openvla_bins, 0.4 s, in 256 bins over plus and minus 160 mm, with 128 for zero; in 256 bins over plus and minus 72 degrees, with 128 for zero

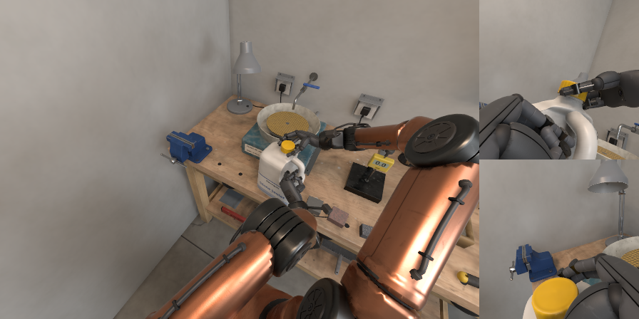R 157 -38 696, -81 56 17, -35 -70 62, 45, tips 13 10 104, 20 67 105, 5 69 105, -8 34 55. L 199 44 699, 46 -60 66, 79 61 1, 0, tips 18 -37 68, 15 -40 105, 5 -36 63, -8 -34 55. Camera 745, 0 -67 -74

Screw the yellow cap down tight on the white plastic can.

128 128 128 128 128 128 120 128 127 128 128 123 128 128 123 128 128 128 128 129 130 126 128 133 134 0 128 128 128 128 128 128 128 128 128 128 128 128
